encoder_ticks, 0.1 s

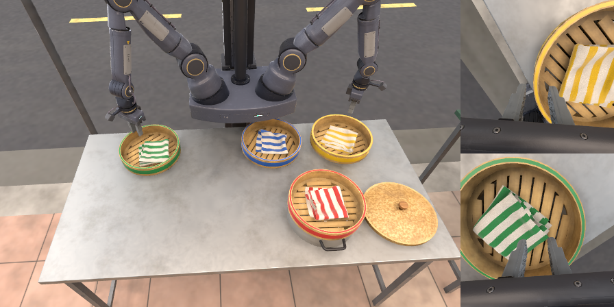R joints 73 17 12 127 145 -22 5, 192 -461 874, 0 0 -100, -59 -81 0, 28. L joints 75 20 -8 124 1 16 -24, 100 501 853, 0 0 -100, 86 -51 0, 30. Torso joints 565. Base. Camera 1144 -93 1796, -65 2 -76, 6 100 -2
2876,2245,2183,3490,3693,1796,2107,28,2906,2275,1956,3461,2059,2232,1773,30,565,0,0,2048

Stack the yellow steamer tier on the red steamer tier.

2978,2267,2211,3443,3736,1790,1983,28,2909,2280,1959,3460,2060,2228,1770,30,565,0,0,2048
